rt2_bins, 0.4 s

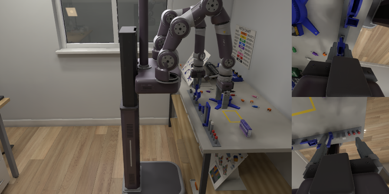R 343 -229 191, 0 0 -100, 0 -100 0, 94. L 315 196 105, 1 -2 -100, -100 0 -1, 24. Base. Camera -68 -1304 725, 1 91 -42, 100 -2 -1

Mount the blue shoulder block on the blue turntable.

0 128 128 128 128 128 128 0 189 104 147 121 127 127 255 128 128 128
